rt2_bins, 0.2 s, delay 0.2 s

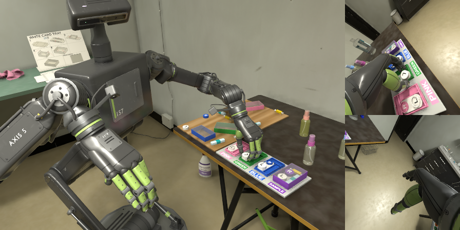R 380 -328 249, 0 0 -100, 100 0 0, 96, tips 15 -12 123, 21 106 124, 4 106 125, -13 107 122, -28 104 102. L 459 191 34, -1 0 -100, -89 46 1, 33, tips 15 -23 124, 24 -70 125, 6 -71 125, -10 -40 66, -21 -39 59. Base. Camera 709 -628 620, -51 74 -44, 84 53 -8

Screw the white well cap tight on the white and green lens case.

0 128 128 128 128 128 128 0 128 128 128 128 128 128 128 128 128 128 128 128 128 128 128 128 128 127 127 128 170 185 128 125 128 128 131 128 128 131 128 128 128 128 128 128 128 128 128 128
